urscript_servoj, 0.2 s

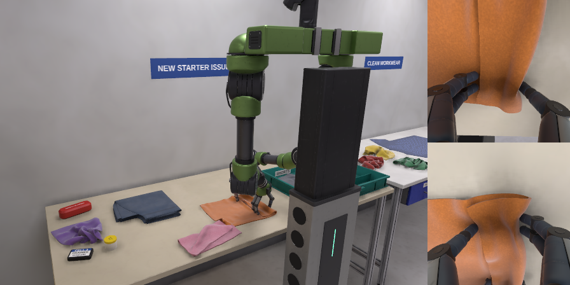R joints -8 9 70 39 -77 89, 504 -99 20, 0 -3 -100, 1 -100 3, 71, tips 0 -45 145, 12 43 147, -12 43 147. L joints -44 -3 84 36 -55 119, 336 -101 21, 0 -4 -100, 0 -100 4, 66, tips 0 41 145, 12 -42 146, -12 -42 146. Torso joints 788. Base. Camera -802 878 815, 83 -49 -28, -51 -86 0
servoj([-0.1383, 0.1602, 1.2272, 0.6794, -1.3436, 1.5565]) # right
rq_move(112) # right
set_thumb([0.000, -0.045, 0.145]) # right
set_index([0.012, 0.043, 0.147]) # right
set_middle([-0.012, 0.043, 0.147]) # right
servoj([-0.7641, -0.0486, 1.4596, 0.6308, -0.9543, 2.0825]) # left
rq_move(121) # left
set_thumb([0.000, 0.041, 0.145]) # left
set_index([0.012, -0.042, 0.146]) # left
set_middle([-0.012, -0.042, 0.146]) # left
set_torso([0.788])
set_base([0.000, 0.000, 0.0000])

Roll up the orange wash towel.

servoj([-0.1300, 0.1586, 1.2291, 0.6699, -1.3475, 1.5515]) # right
rq_move(123) # right
set_thumb([0.000, -0.042, 0.145]) # right
set_index([0.012, 0.040, 0.147]) # right
set_middle([-0.012, 0.040, 0.147]) # right
servoj([-0.7700, -0.0424, 1.4505, 0.6356, -0.9452, 2.0822]) # left
rq_move(134) # left
set_thumb([0.000, 0.038, 0.145]) # left
set_index([0.012, -0.038, 0.146]) # left
set_middle([-0.012, -0.039, 0.146]) # left
set_base([0.000, 0.000, -0.0001])
